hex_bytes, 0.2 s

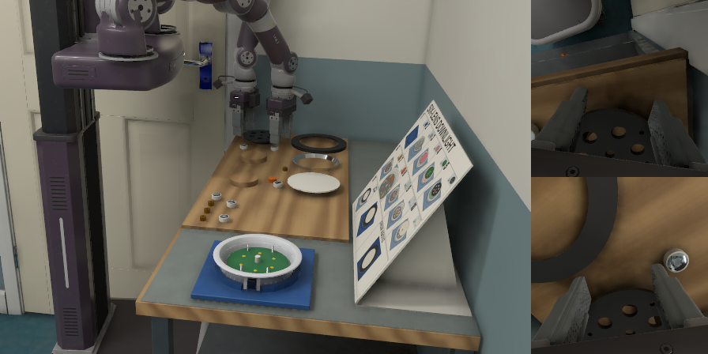R 64 519 1688, 0 100 0, -49 0 -87, 63. L -48 517 1750, 0 100 0, 49 0 87, 63. Base. Camera 553, 1 36 93, 100 -4 0

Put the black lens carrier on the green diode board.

7C28018168008008005447C880181580080080053F800800800
